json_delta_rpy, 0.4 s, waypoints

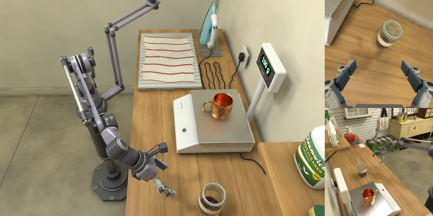R 644 -90 173, 51 41 -75, 81 -52 26, 106. Camera 872 -368 952, -45 48 -75, 73 69 0

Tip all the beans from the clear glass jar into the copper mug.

{"arm": {"position": {"x": 58.5, "y": 23.2, "z": -49.2}, "rotation": {"roll": 23.5, "pitch": -0.1, "yaw": -14.9}}}
